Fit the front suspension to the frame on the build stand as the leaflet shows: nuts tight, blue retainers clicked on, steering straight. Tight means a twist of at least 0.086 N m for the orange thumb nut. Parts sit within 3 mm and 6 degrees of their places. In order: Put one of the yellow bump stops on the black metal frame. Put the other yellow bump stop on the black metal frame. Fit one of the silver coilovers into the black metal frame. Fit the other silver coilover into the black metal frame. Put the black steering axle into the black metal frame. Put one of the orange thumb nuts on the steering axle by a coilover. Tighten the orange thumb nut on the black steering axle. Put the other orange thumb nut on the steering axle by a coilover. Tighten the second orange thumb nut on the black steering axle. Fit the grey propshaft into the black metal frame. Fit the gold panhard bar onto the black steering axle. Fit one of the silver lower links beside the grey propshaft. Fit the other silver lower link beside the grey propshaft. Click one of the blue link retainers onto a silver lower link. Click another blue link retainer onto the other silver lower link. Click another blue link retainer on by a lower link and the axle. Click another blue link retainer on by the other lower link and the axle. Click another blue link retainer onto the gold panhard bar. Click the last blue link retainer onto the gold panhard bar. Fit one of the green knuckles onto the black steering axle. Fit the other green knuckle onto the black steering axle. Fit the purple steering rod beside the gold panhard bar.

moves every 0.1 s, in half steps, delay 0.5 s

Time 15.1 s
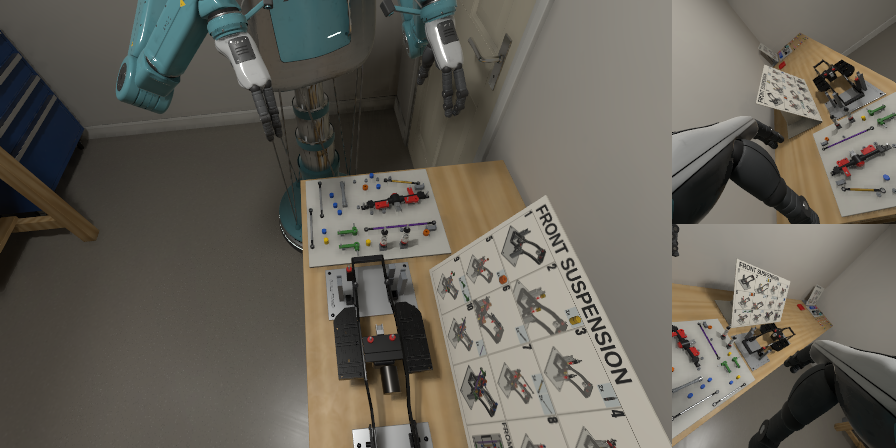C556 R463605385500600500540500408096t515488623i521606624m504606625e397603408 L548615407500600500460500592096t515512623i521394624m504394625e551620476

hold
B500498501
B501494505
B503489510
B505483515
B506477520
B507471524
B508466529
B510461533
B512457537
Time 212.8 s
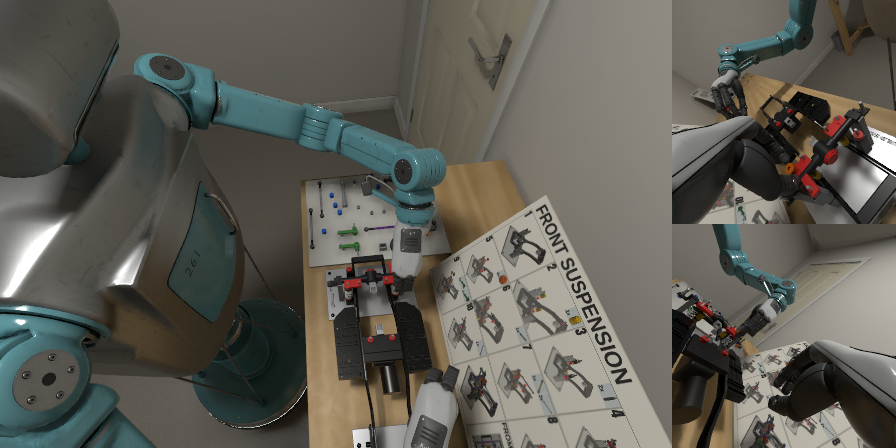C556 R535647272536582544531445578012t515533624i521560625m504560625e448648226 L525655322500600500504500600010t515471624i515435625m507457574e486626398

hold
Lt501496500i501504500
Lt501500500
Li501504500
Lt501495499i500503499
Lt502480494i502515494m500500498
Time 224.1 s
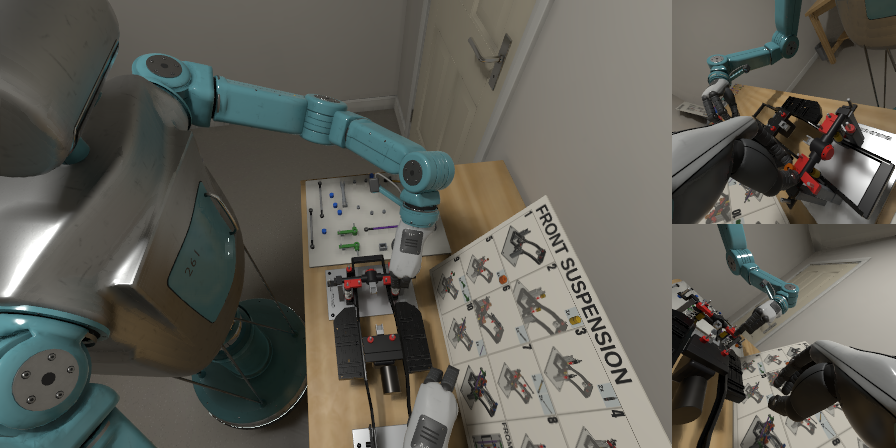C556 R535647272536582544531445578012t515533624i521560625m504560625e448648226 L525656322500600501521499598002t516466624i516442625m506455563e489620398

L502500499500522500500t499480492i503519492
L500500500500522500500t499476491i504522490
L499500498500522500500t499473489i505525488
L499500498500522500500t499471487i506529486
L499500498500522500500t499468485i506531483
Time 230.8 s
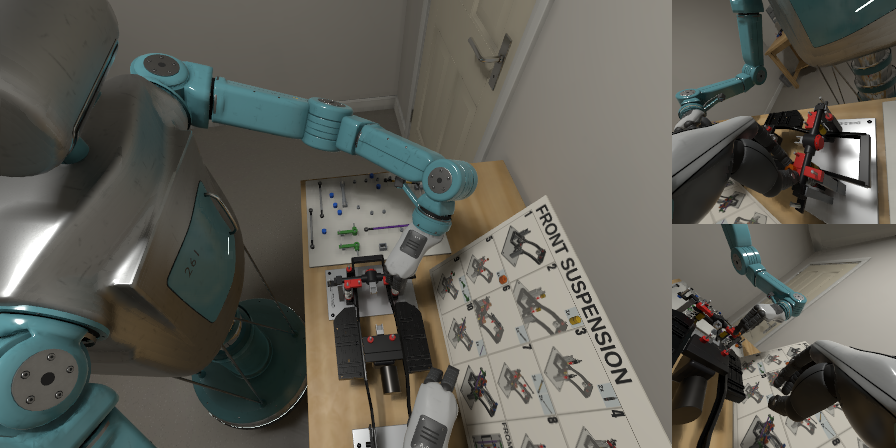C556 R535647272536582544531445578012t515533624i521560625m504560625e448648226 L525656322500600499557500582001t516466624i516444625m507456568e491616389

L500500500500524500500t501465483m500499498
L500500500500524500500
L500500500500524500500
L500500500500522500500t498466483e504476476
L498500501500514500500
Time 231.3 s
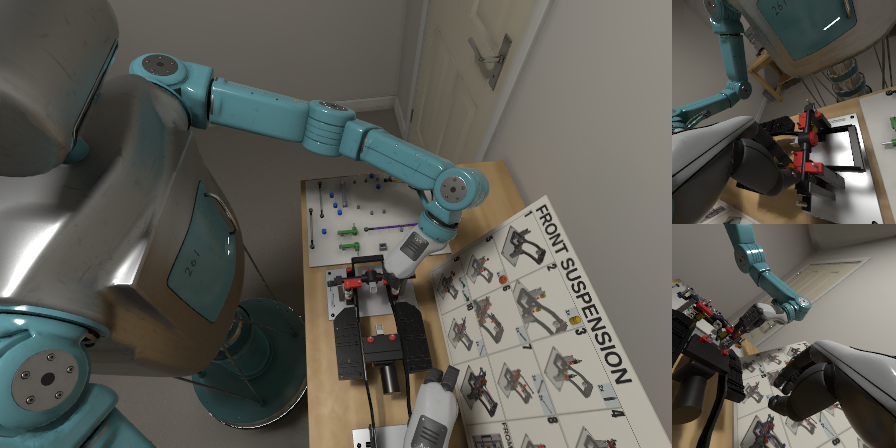C556 R535647272536582544531445578012t515533624i521560625m504560625e448648226 L525656322500600500574500568001t519466624i516444625m507456564e492613382

hold
Lt495466483i507534480
hold
hold
Lt496482493i503518492
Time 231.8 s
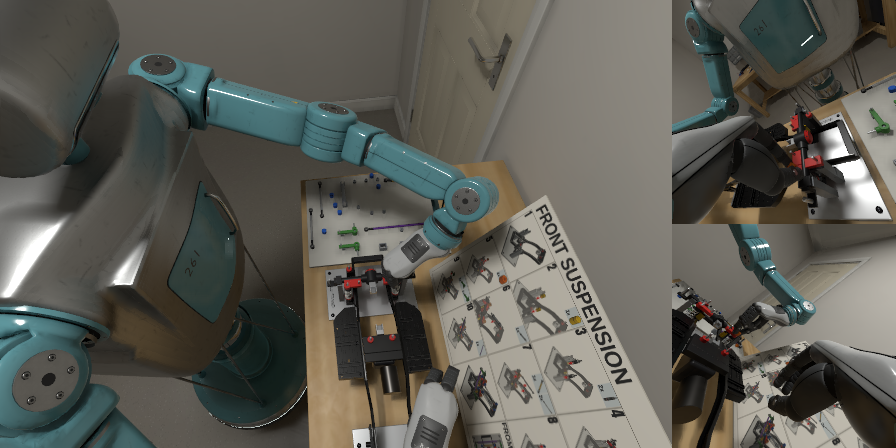C556 R535647272536582544531445578012t515533624i521560625m504560625e448648226 L525656322500600500586500551001t522465624i516444625m507455563e493608374

Lt501500500i500501500
Lt500501500i500499500
Lt500502500i500499500
Li500499499
Lt500502500i500498500
Lt497508500i499490499m500501504
Lt494509500
Lt492509500i499493500m499501508
Lt493506500
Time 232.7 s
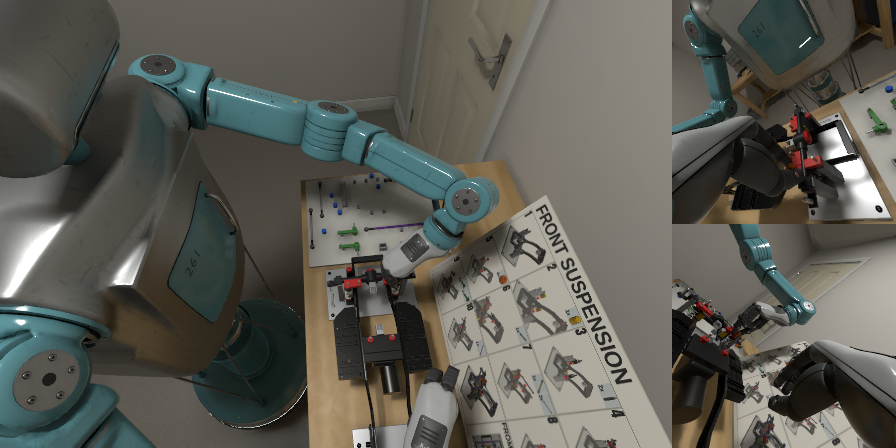C556 R535647272536582544531445578012t515533624i521560625m504560625e448648226 L525655322500600499586500551005t522468624i516441626m507455563e493607374

Lt494504500
Lt496502500i500501500m500499503
Lt497500500m500500502
Lt499499500m500500502
Lt500498500m500500502
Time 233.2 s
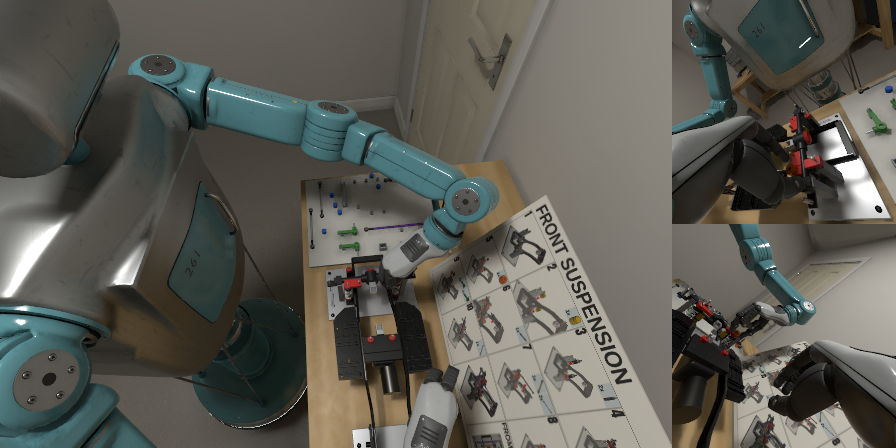C556 R535647272536582544531445578012t515533624i521560625m504560625e448648226 L525655322500600500586500551017t516476624i515432625m506457568e493607374

Lt501498500m500500502
Lt501497500
L500502500t502497500
Lt502497500
Lt502497500i500503500
L500502500502492499500t503497500i501504499
L500502500503482501500t503486497i502515496m500500498e503498525
L501502502501468502500t503479494i503521493m500500497
L501502502498456501500t503480494i503518494m500500497
L498500501498450501500t502487496i502511496m500500497
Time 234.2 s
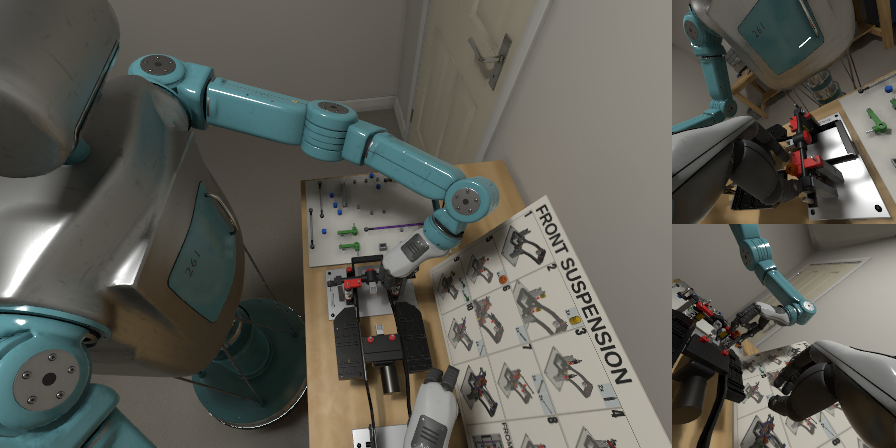C556 R535647272536582544531445578012t515533624i521560625m504560625e448648226 L525655322500600499586500551017t513476624i515432626m506457574e493607374

L498500501500448500500t502490497i501508497m500500497
L498500501500448500500t503492498i501506498m500500497
L500500500500448500500t503495499i500503499m500500497
L500500500498450501500t504499500i500499501m500500497
L500500500498450501500t504500500i499498501m500500497
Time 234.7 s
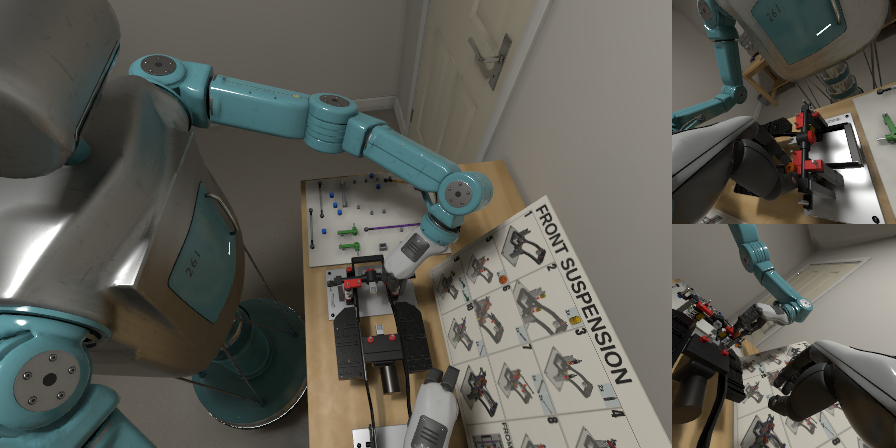C556 R535647271536582544531445578012t515533624i521560625m504560625e448648226 L525656322500600501574500568002t514467623i516443623m506457571e494609382

L500500500500448500500t504502501i499497501m500499498
L498500501500452500500t502502501m500499501
L498500501499470498500t500500501m500500502
L500500500498488501500i500498500m500500504
Lt500502501i499496501m500500505
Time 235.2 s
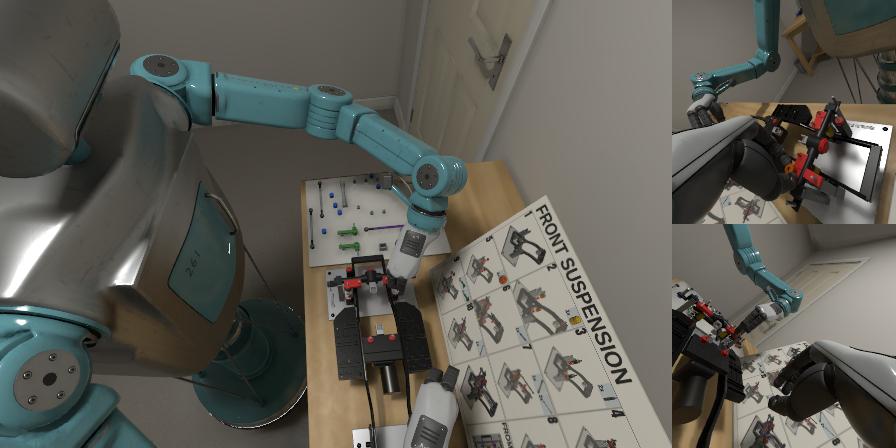C556 R535647272536582544531445578012t515533624i521560625m504560625e448648226 L525656322500600501535499594003t513467623i517442623m506457567e491614397

L500500500500500500500m500500504
Lt501503500
Lm500500502
Lm500500502
Lt501500500m500500502
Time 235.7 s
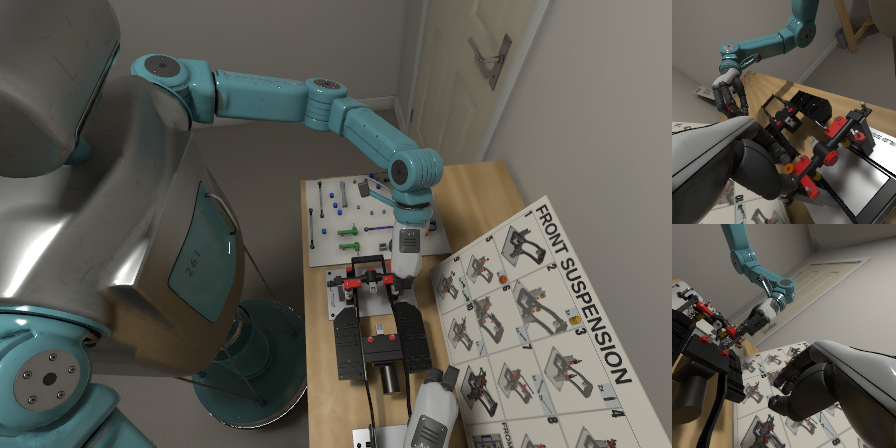C556 R535647272536582544531445578012t515533624i521560625m504560625e448648226 L525656322500600500503500600007t515469624i516439624m507456567e489616404

Lm500500502
hold
L500498500
Lt501499500
hold
hold
